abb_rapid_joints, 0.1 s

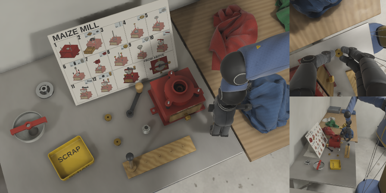R joints 97 61 -127 133 -65 -18 9, 474 -347 41, -2 0 -100, -84 54 1, 13, tips 0 -18 176, 15 18 177, -15 16 177. Torso joints 768. Base. Camera 249 67 1213, 35 -19 -92, -50 -86 -1
MoveAbsJ [96.8,61.0,-127.1,132.9,-64.7,-17.6,9.2], vmax, fine, tool0;
g_MoveTo 13.0;
Set_thumb [0.0,-18.4,175.8];
Set_index [15.2,18.0,176.8];
Set_middle [-15.2,16.2,177.1];
Set_torso [768.2];
Set_base [0.0,0.0,0.0];

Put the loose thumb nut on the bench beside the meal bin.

MoveAbsJ [92.8,61.8,-123.9,132.1,-65.0,-19.3,7.9], vmax, fine, tool0;
g_MoveTo 0.0;
Set_thumb [0.0,-9.4,172.8];
Set_index [15.2,9.2,173.7];
Set_middle [-15.2,10.3,174.6];
Set_torso [766.1];
